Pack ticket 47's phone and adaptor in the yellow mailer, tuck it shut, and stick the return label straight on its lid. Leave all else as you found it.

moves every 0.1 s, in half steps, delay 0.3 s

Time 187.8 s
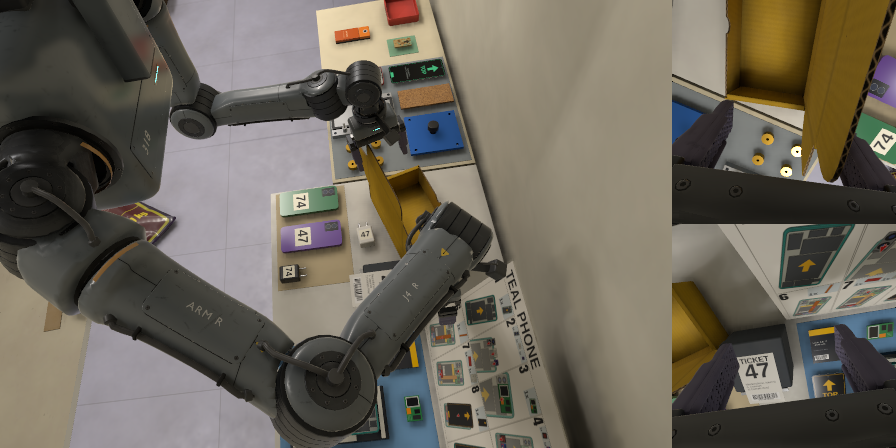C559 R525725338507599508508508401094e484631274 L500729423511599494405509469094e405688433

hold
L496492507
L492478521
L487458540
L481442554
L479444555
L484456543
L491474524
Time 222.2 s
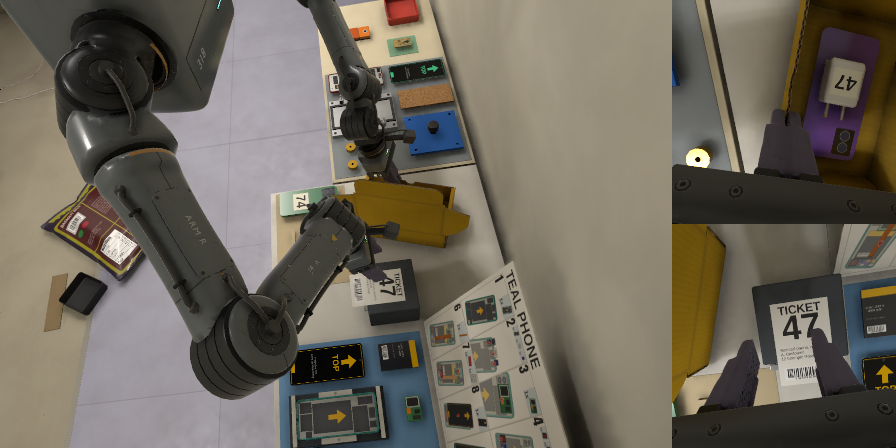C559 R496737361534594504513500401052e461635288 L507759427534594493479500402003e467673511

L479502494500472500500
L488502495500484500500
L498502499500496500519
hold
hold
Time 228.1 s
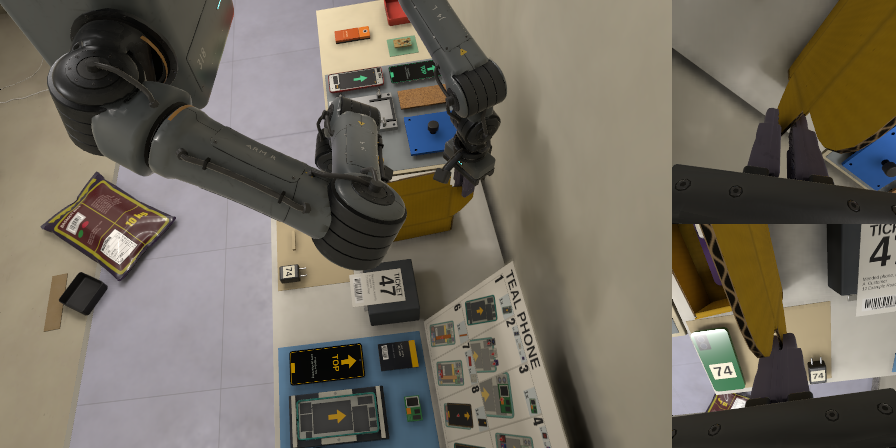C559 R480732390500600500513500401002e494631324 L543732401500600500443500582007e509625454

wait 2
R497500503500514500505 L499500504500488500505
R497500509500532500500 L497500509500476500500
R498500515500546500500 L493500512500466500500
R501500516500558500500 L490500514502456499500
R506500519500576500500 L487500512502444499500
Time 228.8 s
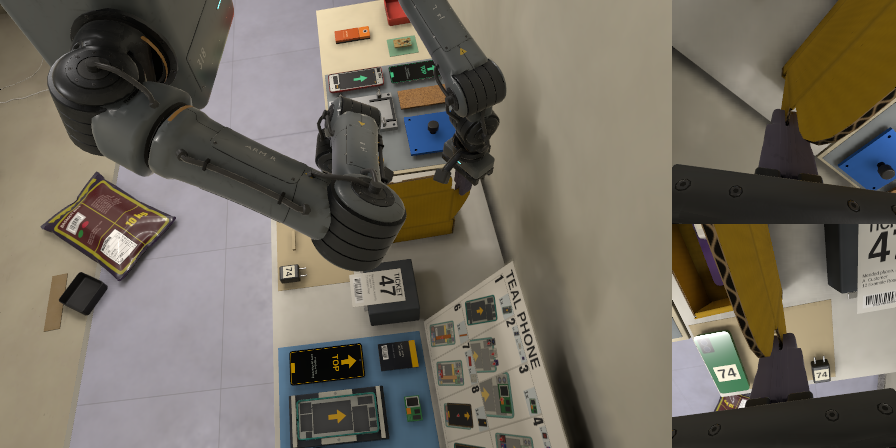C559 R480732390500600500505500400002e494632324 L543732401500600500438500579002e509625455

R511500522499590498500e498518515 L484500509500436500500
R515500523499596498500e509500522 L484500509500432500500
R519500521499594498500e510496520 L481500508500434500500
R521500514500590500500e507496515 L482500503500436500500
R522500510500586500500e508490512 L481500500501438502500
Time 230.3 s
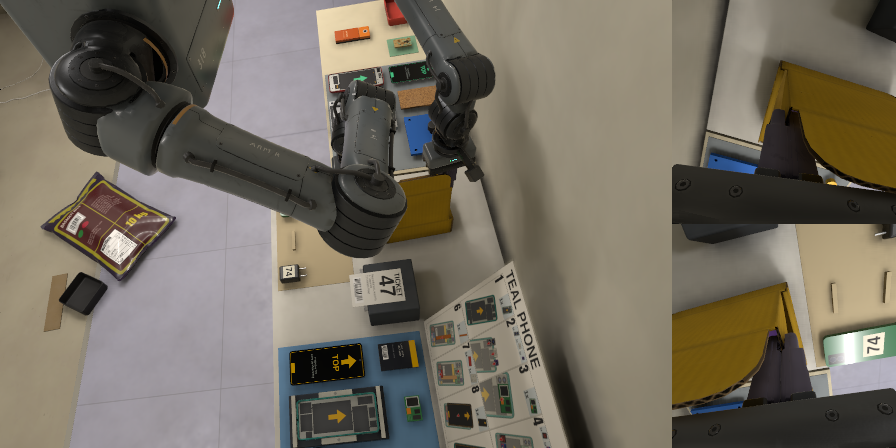C559 R488732399500600500401500489012e494636331 L535732405500600499403500477002e509634467

R492502509500434492500e513482523 L504500501502512499500
R499504525498436486500e514492538 L502500501500506500500
R503506537497436478500e513498548 L501500502500502500500
R502508541498436473500e512498553
R501508529494438473500
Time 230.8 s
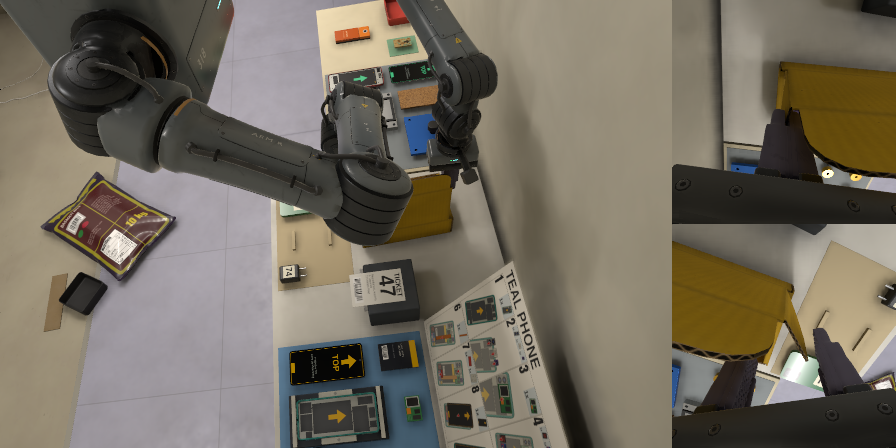C559 R484732399504600500425503434056e497632333 L536732405500600500400500495002e510632466

R500506519489438472500 L498500501498496501500
R497504518489442472500 L497500503496492499500
R496504516488448474500 L495502506494490500500
R495508518487456479500 L495504510487488500500
R496512520488464483500 L494508514481486500500
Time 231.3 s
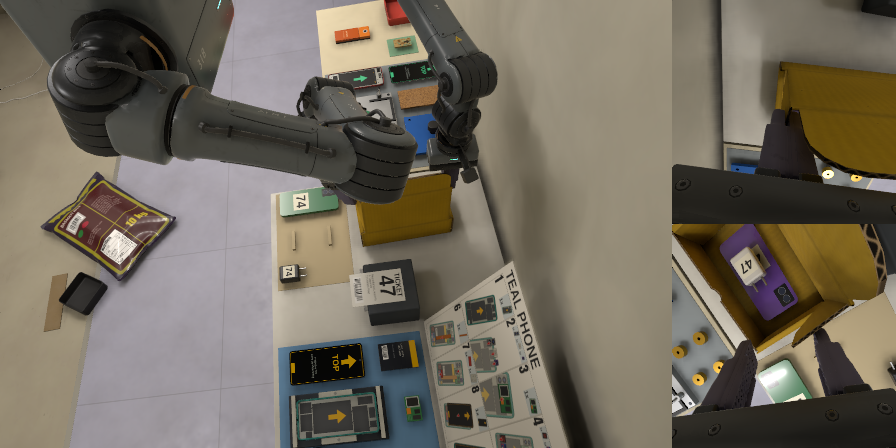C559 R484734407528596503478509403057e500632347 L536732405500600499400500494002e510632467

R495516525492478488500 L494510521475488499500
R497518524494490494500e488526529 L492514523472492498500
R497518526498496499500e486532509 L495516525470496497500
R497520524e487528506 L495518525468500497500
R497522524e489522512 L495522525466500498500
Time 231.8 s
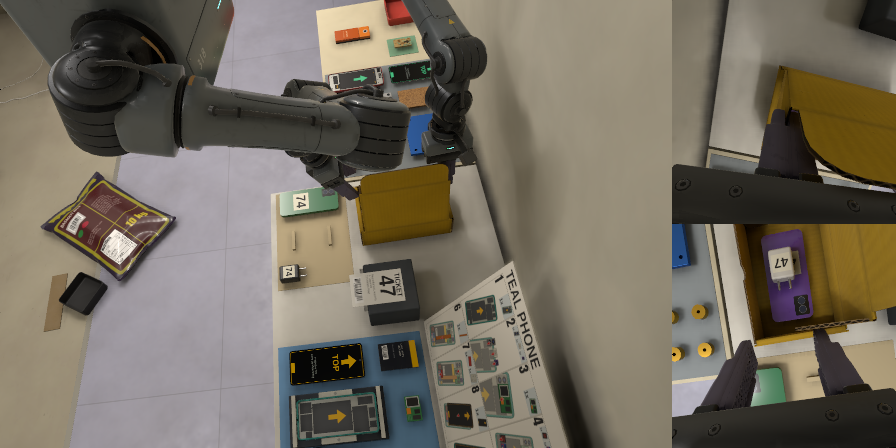C559 R483737413542591505511501401056e499634361 L535734409502598482401499483002e509636482

R497524526e486526509 L494522523465500496500
R498522520e485528500 L496522520469500495500
R497520511e489524497 L496518516476502497500
R500516506e492514500 L497516511480502498500
R500512506e494508502 L499514509485500498500
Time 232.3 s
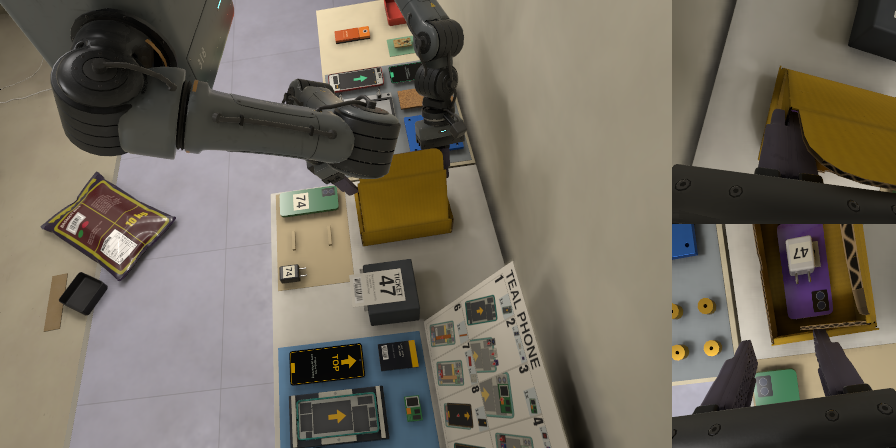C559 R482743420542591505512500401056e495642364 L534739415506588453402497482002e501642506

R500508506e496508499 L498510507489500499500
R501506502e494510494 L499508504493500498500
Re496508493
R500500500 L498504501500500500500
hold
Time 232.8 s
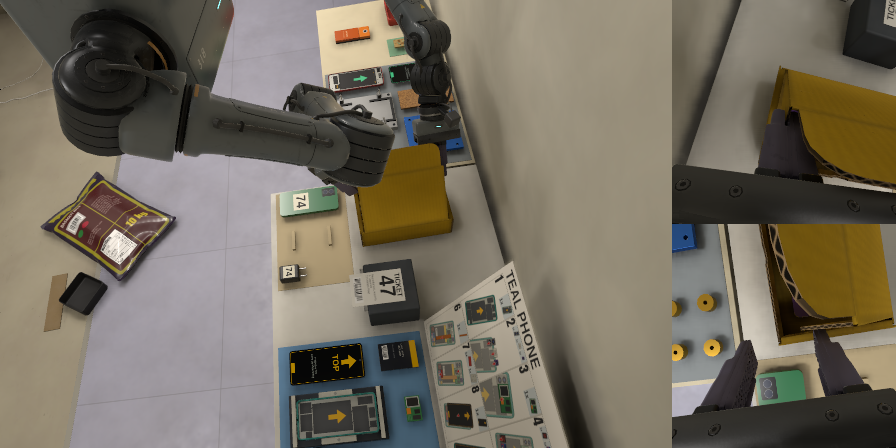C559 R482747422542591505512500401056e493646364 L533742418508579440401497483002e495646514

hold
R487496491502500499500
R473490479504500501500
R467480454514498504500
R471474434523498508500
R486474433526498509500e534418406
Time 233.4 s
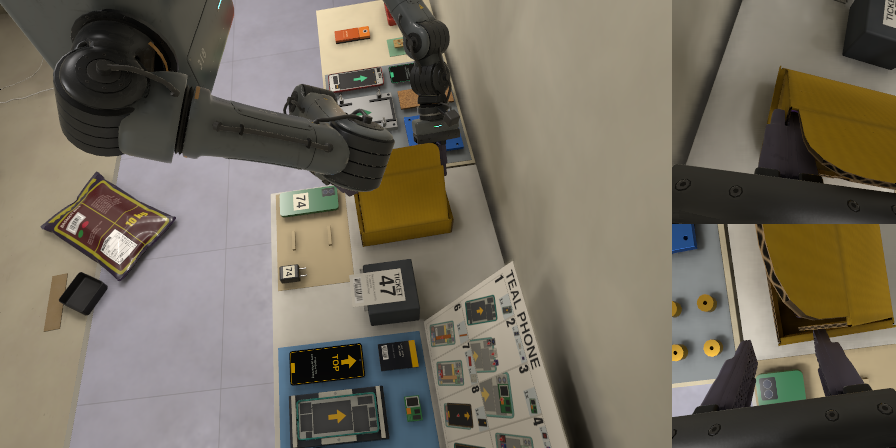C559 R481747421542591506512501401056e492647362 L533742418508579439401497484002e494646515

R499480448524500509500e523422420
R505482455523500508500e500450398
R509482455525498507530e460488349
R528486448532500509500e427500322
R554488444540500509500e414486336
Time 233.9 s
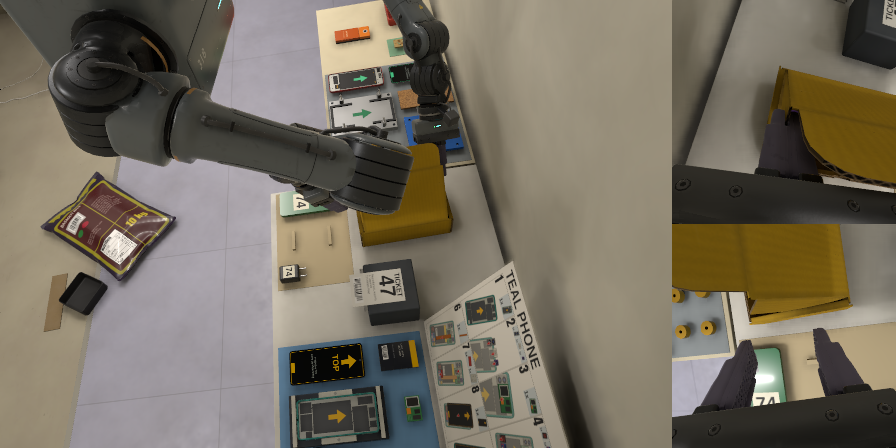C559 R475741407536590523512519403056e499633343 L533742418508579439401497484002e494646515

R577494449544498507500e411486368
R593502461546498507500e416502404
R601514475544498505500e433526445
R603524489544498505500e452550481
R592532507541500504500e470568511
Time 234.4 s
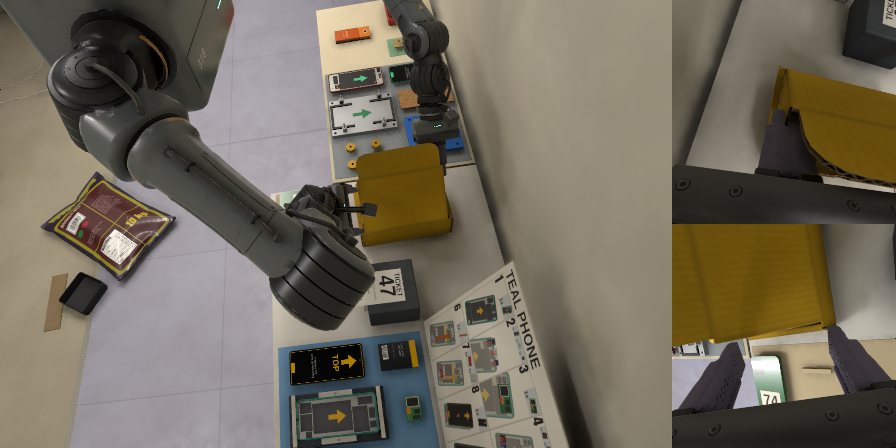C559 R486737393529582550510549414086e481629302 L533742418508579439401497484002e494646515

R575538521537500503500e488574537
R549536529528500504500
R522526531517500501500
R506518525
R498514521
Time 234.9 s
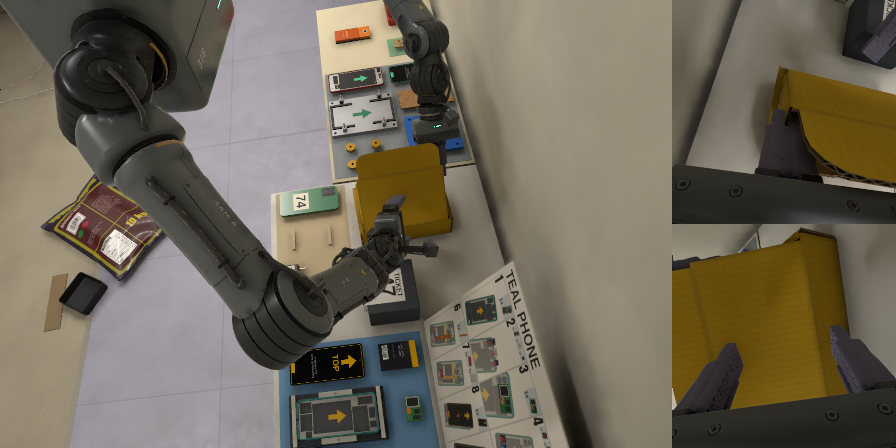C559 R512744393525557578507579439086e470643299 L533742418508579439401497484002e494646515

R498508515
hold
hold
hold
L500500500500500500500
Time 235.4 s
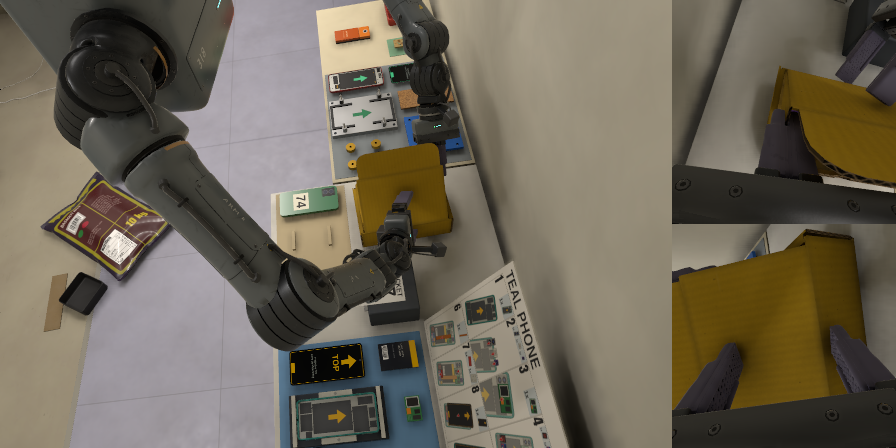C559 R514749399524552582507583445086e471650306 L533742418508579439401497484002e494646515

hold
hold
hold
hold
L500500500500500500514
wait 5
R500502500 L499494504
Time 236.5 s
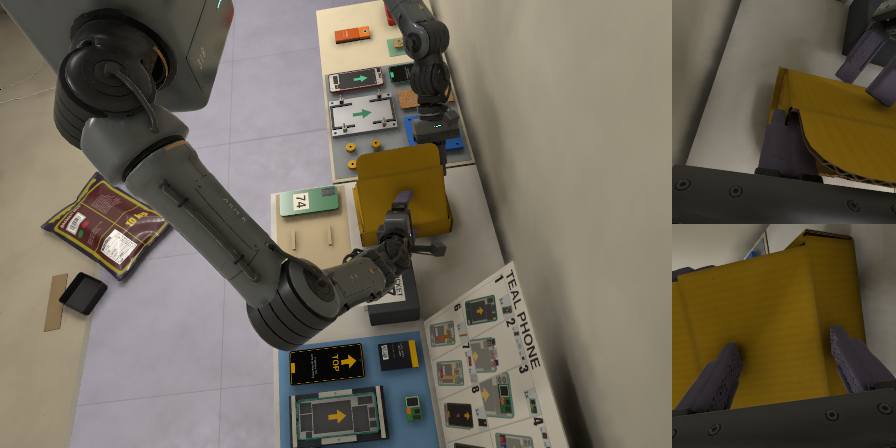C559 R514749399524552582507583445086e471650306 L533742418508579439401497484003e494646515

L498482515
L493464533503494503516
L485448553507480510500
L473438563510466520500
L460436560513454529500
